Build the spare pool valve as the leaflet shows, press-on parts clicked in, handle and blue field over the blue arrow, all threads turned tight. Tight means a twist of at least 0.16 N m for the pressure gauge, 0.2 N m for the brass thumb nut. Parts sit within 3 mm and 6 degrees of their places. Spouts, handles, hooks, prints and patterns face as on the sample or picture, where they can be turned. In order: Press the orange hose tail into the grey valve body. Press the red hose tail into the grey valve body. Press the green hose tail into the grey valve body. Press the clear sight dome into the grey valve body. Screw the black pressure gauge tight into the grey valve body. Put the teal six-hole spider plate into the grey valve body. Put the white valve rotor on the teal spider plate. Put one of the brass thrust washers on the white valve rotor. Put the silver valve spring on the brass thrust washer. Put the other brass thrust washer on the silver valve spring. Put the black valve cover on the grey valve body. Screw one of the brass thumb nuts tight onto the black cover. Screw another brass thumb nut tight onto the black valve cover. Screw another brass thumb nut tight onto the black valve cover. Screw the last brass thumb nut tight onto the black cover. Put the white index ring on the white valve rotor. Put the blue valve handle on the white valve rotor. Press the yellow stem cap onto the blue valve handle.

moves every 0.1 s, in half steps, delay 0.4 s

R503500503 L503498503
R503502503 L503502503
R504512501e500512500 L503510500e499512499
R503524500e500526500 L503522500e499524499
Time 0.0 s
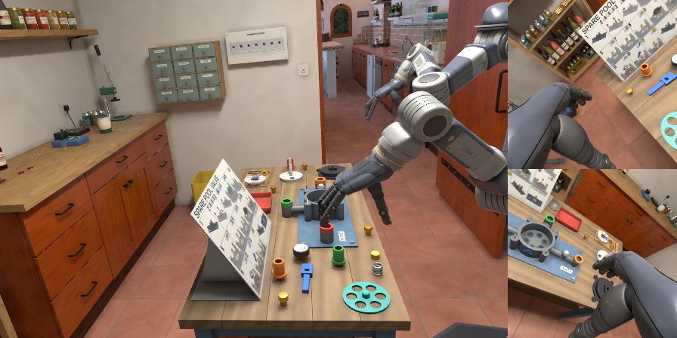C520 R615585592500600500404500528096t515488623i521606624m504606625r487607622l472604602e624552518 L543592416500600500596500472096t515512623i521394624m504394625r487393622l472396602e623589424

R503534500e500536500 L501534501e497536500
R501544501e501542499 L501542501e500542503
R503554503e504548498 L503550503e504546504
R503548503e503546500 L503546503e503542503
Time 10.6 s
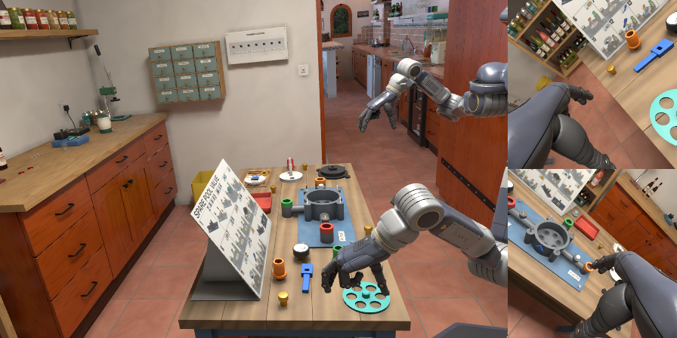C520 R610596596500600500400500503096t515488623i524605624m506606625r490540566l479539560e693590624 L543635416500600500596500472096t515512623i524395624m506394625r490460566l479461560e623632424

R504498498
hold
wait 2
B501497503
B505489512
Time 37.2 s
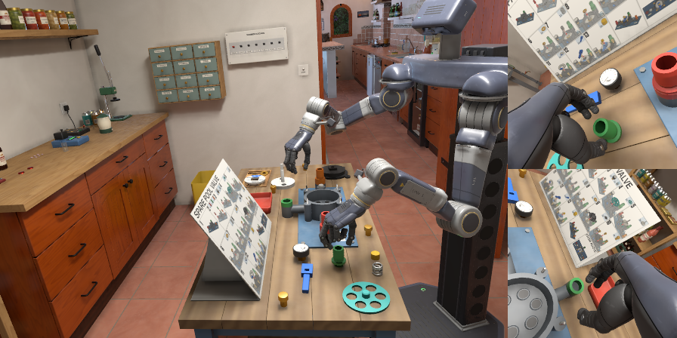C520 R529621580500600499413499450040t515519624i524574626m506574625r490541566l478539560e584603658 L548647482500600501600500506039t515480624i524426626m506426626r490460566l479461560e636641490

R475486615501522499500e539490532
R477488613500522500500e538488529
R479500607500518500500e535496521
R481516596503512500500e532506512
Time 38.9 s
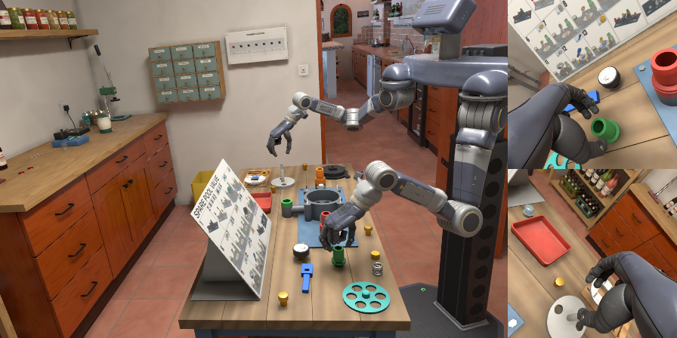C520 R517624633500600500402500480040t515519624i524574626m506574625r490541566l478539560e606606671 L547651482500600500600500506039t515480624i524426626m506426626r490460566l479461560e638641491

hold
hold
Lt500496500i500505500m501505500
Lt500495500m501506500
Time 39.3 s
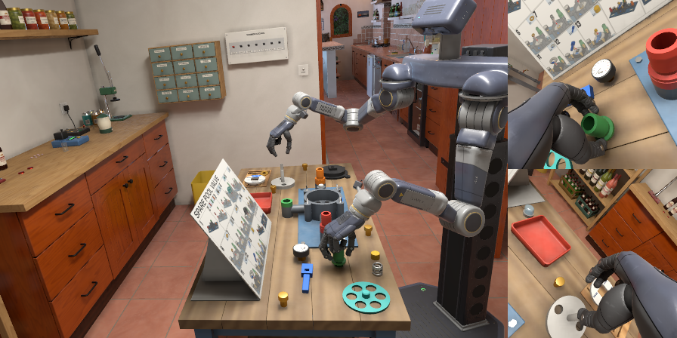C520 R517624633500600500402500480040t515519624i524574626m506574625r490541566l478539560e606606671 L547657482501600500600500506039t515480624i524426626m506426626r490460566l479461560e641642493

Li500506500m500506500
Lt500496500i500506500m500506500
Lt500496500i500506500m500506500
Lt500501500i500503500m500506500
Lt501495499i499503499m500503499
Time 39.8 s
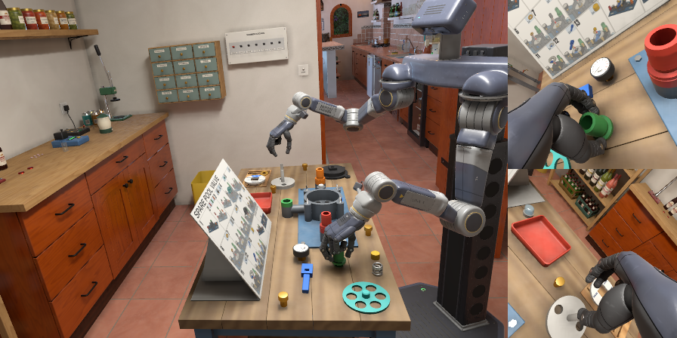C520 R517624633500600500402500480040t515519624i524574626m506574625r490541566l478539560e606606671 L547657482500600500600500506031t515477624i524430626m507431626r490460566l479461560e641642493

Lt502485497i499506498m499505497r500500498l500500498
Lt502476493i499509497m499508495r500500497l501500497
Lt502476493i499510497m499509496
Lt502477493i498513497m500511496r500500497l501499497
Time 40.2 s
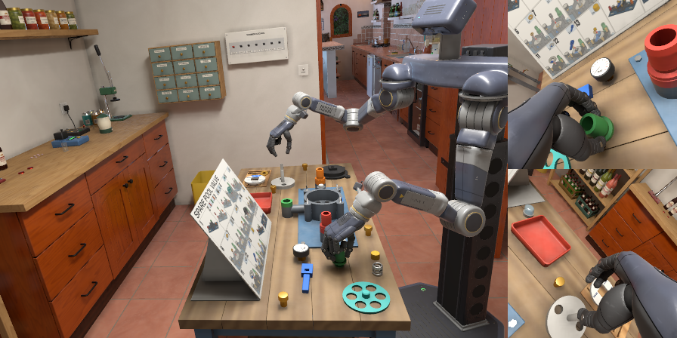C520 R517624633500600500402500480040t515519624i524574626m506574625r490541566l478539560e606606671 L547657482500600500600500506027t515477625i524434626m507436626r490460566l479461560e641642493

Li498513496r500500497
Ll500500498
Lr500500497l500500498
hold
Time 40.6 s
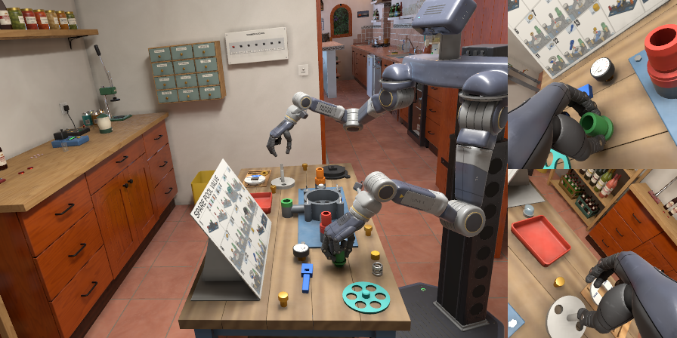C520 R517624633500600500402500480040t515519624i524574626m506574625r490541566l478539560e606606671 L547657482500600500600500506024t515474624i524434625m506435625r490460563l479461557e641642493

L501496499t502477493r500499497l500499498
L501478499
L499456504500502500500l500499498
L483442525500506500500r499499499
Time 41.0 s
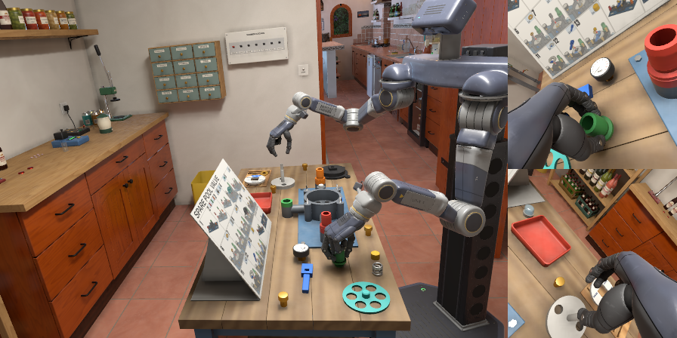C520 R517624633500600500402500480040t515519624i524574626m506574625r490541566l478539560e606606671 L547657482500600500600500506024t515474624i524434625m506436625r490460560l479460554e641642493

L465442552500512500500
L448456574500518500500
L438472587500522500500r500499499l500499499
L436480593500524500500
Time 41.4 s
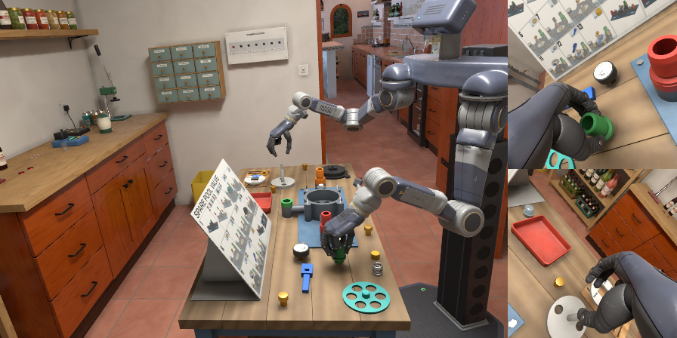C520 R517624633500600500402500480040t515519624i524574626m506574625r490541566l478539560e606606671 L547651483500600500600500505024t515474624i524434625m506436625r490459557l478459552e636640490

L434482594501526501500
L434482594501526501500
L439482596501526501500e434456514
L449482599500526503500e440456519
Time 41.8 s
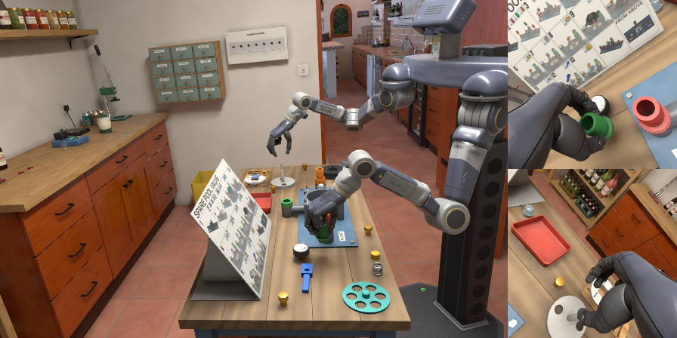C520 R517624633500600500402500480040t515519624i524574626m506574625r490541566l478539560e606606671 L534643500501600499600499491024t515474624i524434625m506436625r490458556l478458551e621634489

L462480603500524503500
L479478610501524501500
L495478614501526501500
L504478613501526501500
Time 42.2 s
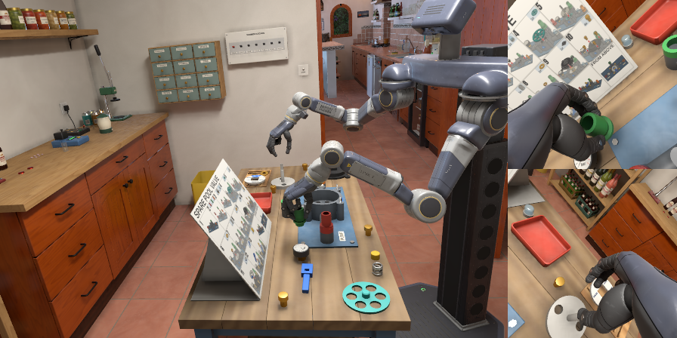C520 R517624633500600500402500480040t515519624i524574626m506574625r490541566l478539560e606606671 L520639521501600499596499471024t515474624i524434625m506436625r490458556l478458551e606624492

L506482610501524501500
L507496603501522501500
L506514589501516501500
L506530551500508500500
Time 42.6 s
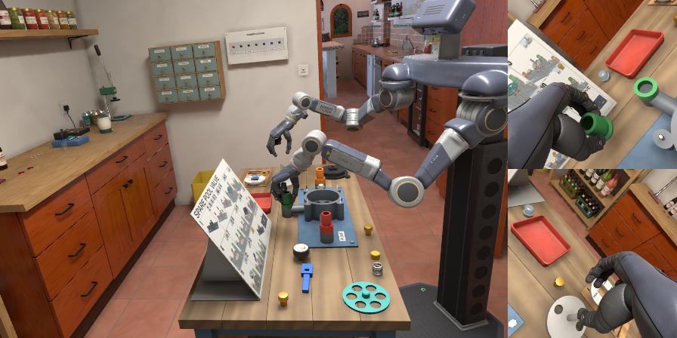C520 R517624633500600500402500480040t515519624i524574626m506574625r490541566l478539560e606606671 L515635546501600499588499453023t515474624i524434625m506436625r490458556l478458551e598617501

L505538515500504500500
L503526497
L503508497
L503500497
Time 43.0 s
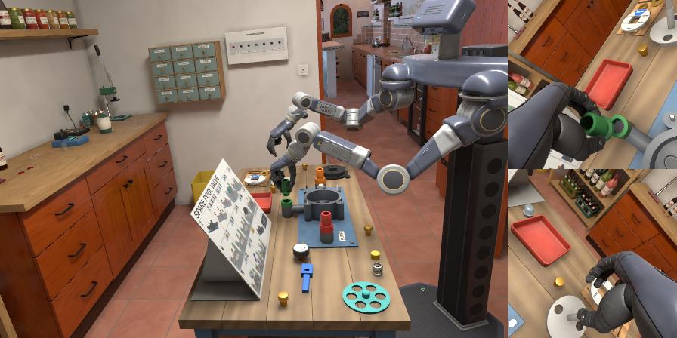C520 R517624633500600500402500480040t515519624i524574626m506574625r490541566l478539560e606606671 L516636568500600500581499441023t515474624i524434625m506436625r490458556l478458551e595614510

hold
Lt502473490i497515495m500512495r500499500
L501500496501500501500t503468488i497517494m499515494
L501504496504500501500t503467487i497518494
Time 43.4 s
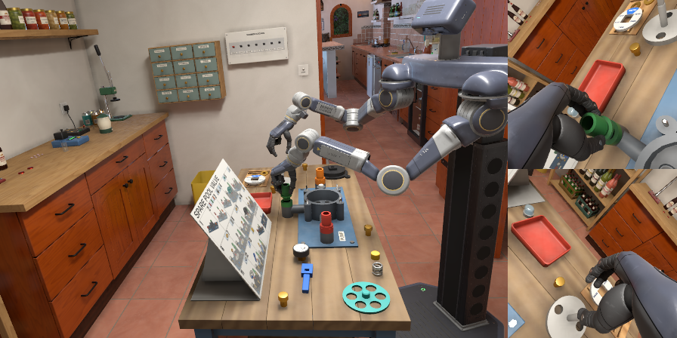C520 R517624633500600500402500480040t515519624i524574626m506574625r490541566l478539560e606606671 L516640568500600500580499440023t515474624i524434625m506436625r490458556l478458551e596616510

L501512496m499515493
L503518497t504467487
L503520497
L501520499
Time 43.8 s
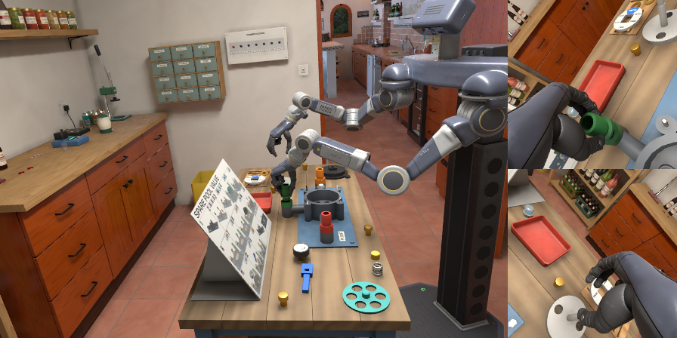C520 R517624633500600500402500480040t515519624i524574626m506574625r490541566l478539560e606606671 L516641568500600500580500440023t514473624i524434625m506436625r490457556l478458551e597616509

L503520500
L504526498
L503534497
L503542497
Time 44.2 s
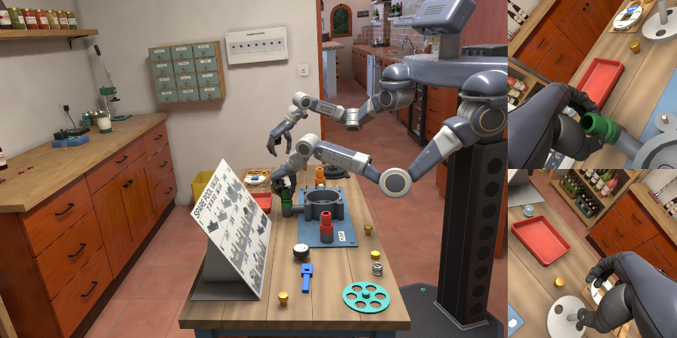C520 R517624633500600500402500480040t515519624i524574626m506574625r490541566l478539560e606606671 L516645568500600501580501440023t514473624i524434625m505436625r490457556l478458551e598618509

L503542497
L504536498
L504522498
L504510498
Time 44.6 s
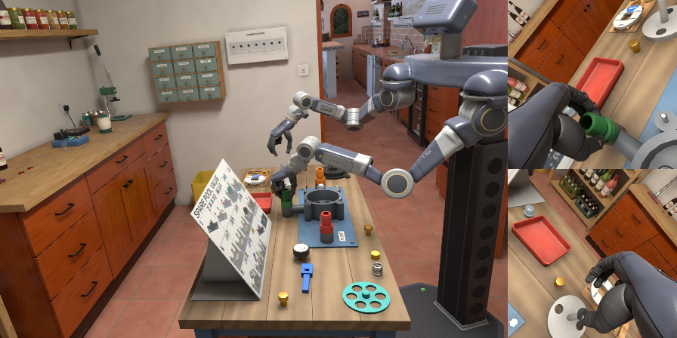C520 R518624633500600500402500480040t515519624i524574626m506574625r490541566l478539560e605606671 L516646568498600502580503440023t514474624i524435625m505437624r490457556l478458551e598618509

L504502498
L504494498
hold
hold
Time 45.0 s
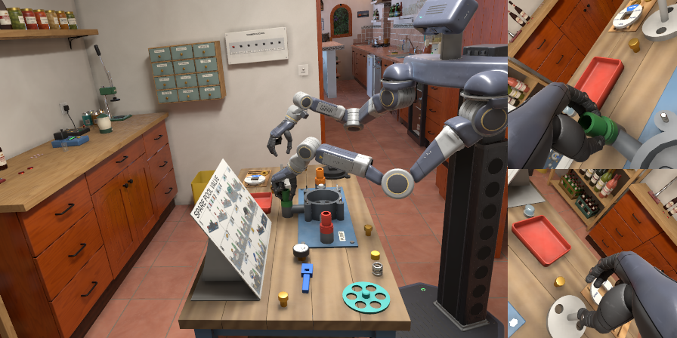C520 R518624633500600500402500480040t515519624i524574626m506574625r490541566l478539560e605606671 L516646568499600502580502440023t514474624i524436625m505437624r490457556l478458551e598618509

hold
Lm500515493
R497502489t500504500i500498500m500499500 Lt502482495i499509497m500508497
R487508472t501513498i499493499m500495499r500500498l501500498 L504494498t500501500i500501500m500501500
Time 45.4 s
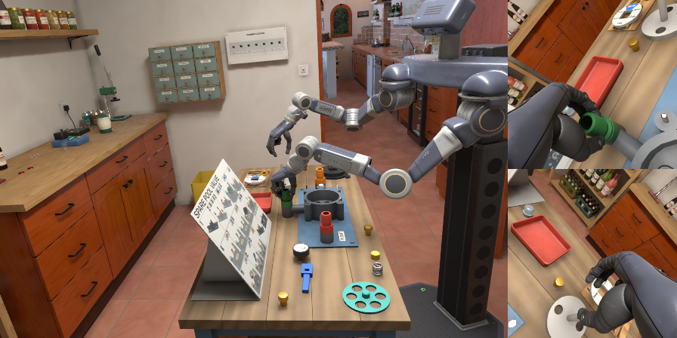C520 R517624633500600500402500480040t515519624i524574626m506574625r490541566l478539560e606606671 L516646568500600501580501440023t514474624i524435625m505437624r490457556l478458551e598618509

R476516449t500505499i499497499m500498500r500500499l501500499 L504480498t500502500i500499500m500499500
R462522428499502501500t500498500i500501500m500500501r500499500 L504458498t500503500i499497500m500497500
R454528413l500500501 L504438487t500503499i499497499m500497499
R452530406500502500500r500500501e432496456 L505426464t501506500i500492500m500492500r500501502l500501501e480474480
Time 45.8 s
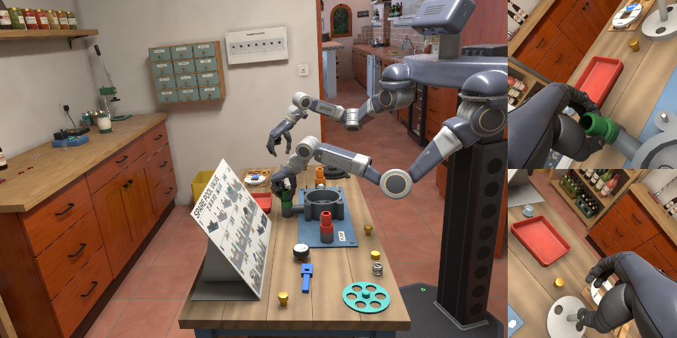C520 R516625631500600500402500480034t515523624i524572625m506573625r490541566l478539560e604606670 L516646568500600501580501440024t514475624i525435625m505436625r490457556l478458551e598618509

R449532404501502501500e432492450 L507444432t501513500i500484499m500484500r500500504l501502505
R446530404500504503500e433494443 L509482400t501510500i500487500m501486500r500501504l500502503
R449530404e437496436 L510514380499498499500i499493500r500503504l501502506
R449530404500502503500e439494430 L510522375t500502500r500503504
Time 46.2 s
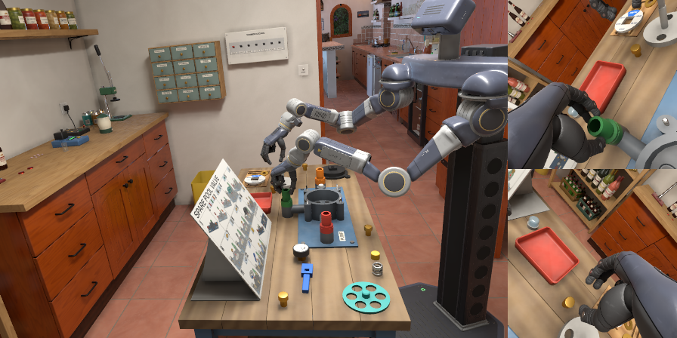C520 R507630616501600499402500481035t515522624i524572625m506572625r490540566l479539559e591606662 L516636566500600501580501440031t514478624i524431625m505433625r490457556l478458551e595615507

R448530405500502503500e442490424 L511522376r500502504l501501504
R447532407e444488418 L511524376r500500502
R450534409499504501500e451488414 L511524376r500500502
R454536416e461488412 L510524378l500500501
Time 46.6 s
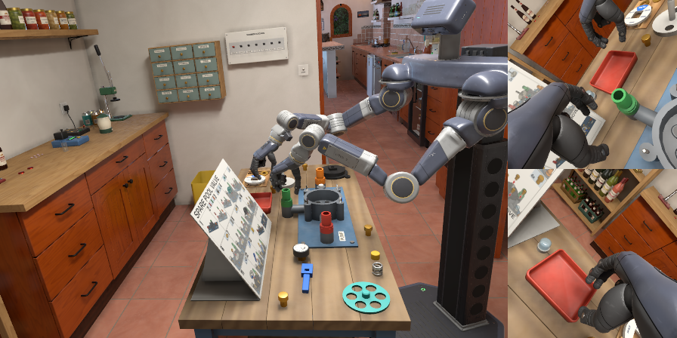C520 R495638595500600500402500483036t515521624i524572625m506572626r490540566l479539560e577605649 L518633543500600501581501441056t515488624i524417625m506418625r490460561l478461556e601619495

R465536434500502503500 L510530383499498501500
R479536460 L511540392r500499501
R491528484 L510548417
R498512496 L505548456
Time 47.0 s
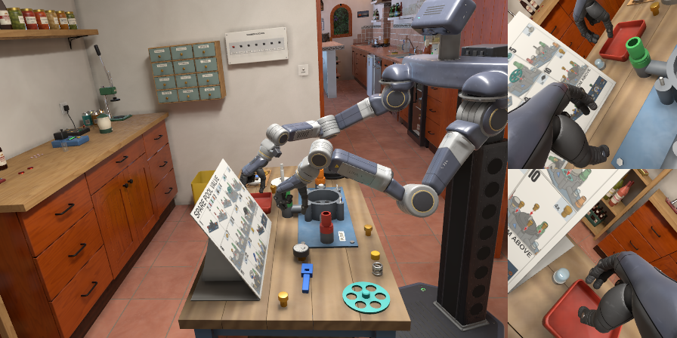C520 R484646574500600500401500485036t515521624i524572625m506572626r490540566l479539560e566602630 L520639516500600501581501441056t515489624i523418625m506418625r490460565l479461559e608623485

L502538483
L501516496
L503502500
hold
